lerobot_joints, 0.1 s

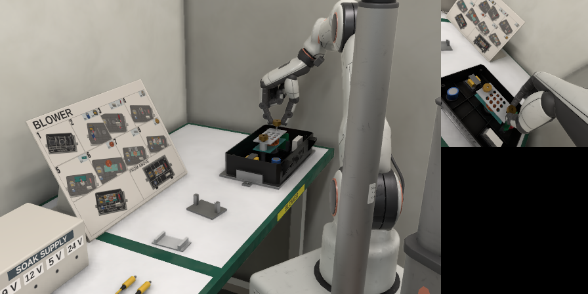R joints 35 29 78 14 84 -116, 641 -239 124, -1 0 -100, 71 71 -1, 8, tips 22 46 176, 22 88 178, 10 64 89, -14 61 79, -31 59 72. Torso joints 386. Camera -547 704 632, 79 -49 -37, -53 -85 0
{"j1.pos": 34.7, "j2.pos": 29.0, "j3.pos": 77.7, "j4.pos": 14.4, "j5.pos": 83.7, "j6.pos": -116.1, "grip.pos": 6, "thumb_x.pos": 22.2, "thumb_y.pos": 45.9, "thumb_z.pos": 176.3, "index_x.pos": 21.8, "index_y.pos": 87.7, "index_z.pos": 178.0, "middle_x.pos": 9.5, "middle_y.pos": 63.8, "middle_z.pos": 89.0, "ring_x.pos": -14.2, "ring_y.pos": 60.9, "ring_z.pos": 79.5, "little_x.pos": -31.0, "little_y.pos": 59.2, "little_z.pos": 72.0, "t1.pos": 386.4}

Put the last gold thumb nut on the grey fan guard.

{"j1.pos": 34.8, "j2.pos": 28.9, "j3.pos": 78.8, "j4.pos": 15.3, "j5.pos": 82.5, "j6.pos": -116.6, "grip.pos": 0, "thumb_x.pos": 22.7, "thumb_y.pos": 57.9, "thumb_z.pos": 172.8, "index_x.pos": 23.5, "index_y.pos": 75.3, "index_z.pos": 174.3, "middle_x.pos": 9.5, "middle_y.pos": 64.0, "middle_z.pos": 89.1, "ring_x.pos": -14.4, "ring_y.pos": 61.3, "ring_z.pos": 79.2, "little_x.pos": -30.2, "little_y.pos": 58.8, "little_z.pos": 72.4, "t1.pos": 386.4}
